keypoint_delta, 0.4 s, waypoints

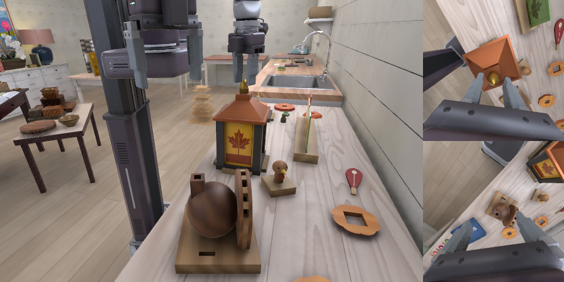R -74 70 414, 0 100 0, 79 1 61, 94. L 92 131 688, 0 100 1, 61 1 -79, 43. Base. Camera 406, -1 43 90, 100 3 0

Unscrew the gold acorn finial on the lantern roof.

R500500500 L499523498483499498518500501 B500500500
